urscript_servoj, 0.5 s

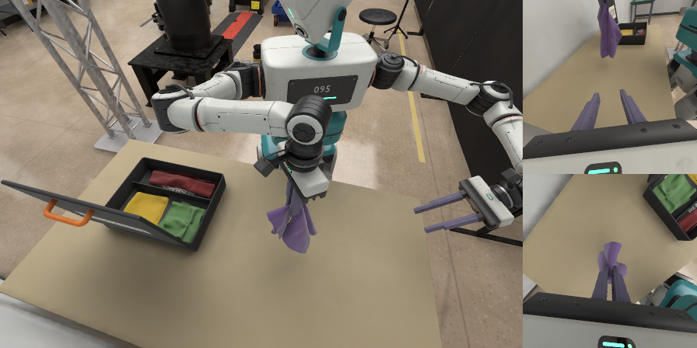R joints 110 30 -87 91 -75 103 136, 473 -137 279, 4 -2 -100, -96 -27 -3, 9. L joints 77 65 -84 78 144 -76 -88, 490 247 166, 0 -85 -53, -100 0 1, 48. Torso joints 395. Base. Camera 746 -230 780, -61 4 -79, 10 99 -2
servoj([1.9263, 0.5299, -1.5245, 1.5802, -1.3069, 1.7905, 2.3758]) # right
rq_move(237) # right
servoj([1.3441, 1.1364, -1.4574, 1.3659, 2.5196, -1.3191, -1.5363]) # left
rq_move(159) # left
set_torso([0.395])
set_base([0.000, 0.000, 0.0000])

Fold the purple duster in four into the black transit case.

servoj([2.0675, 0.2920, -1.6372, 1.2337, -1.1370, 1.7945, 2.5124]) # right
rq_move(242) # right
servoj([1.2841, 1.1178, -1.4303, 1.3447, 2.6309, -1.3055, -1.6042]) # left
set_base([0.000, 0.000, 0.0004])
